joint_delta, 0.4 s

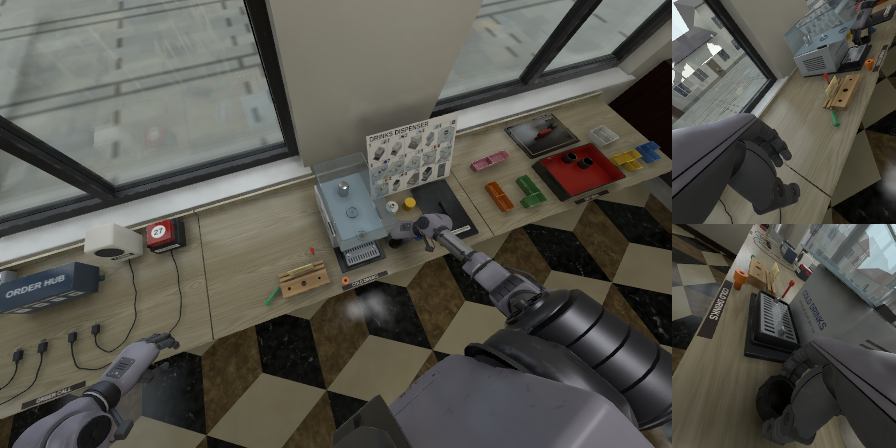R joints -14 33 81 73 -50 -71, 320 -419 22, 0 0 -100, 70 71 0, 51, tips 15 9 125, 23 75 125, 5 75 125, -11 40 65, -27 37 58. L joints -19 59 118 70 -53 -28, 389 389 249, 0 0 -100, -71 71 0, 31, tips 15 -24 124, 22 -69 126, 5 -69 125, -13 -70 122, -33 -70 110. Torso joints 613. Base. Camera 208 -33 942, 32 -22 -92, -57 -82 0

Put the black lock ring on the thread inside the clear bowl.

R483527541504498537484t502523497i499487498m500488497r500500496l500500496 L501498500499498500499t500500500i500501500r500500500l500500500 B500500500
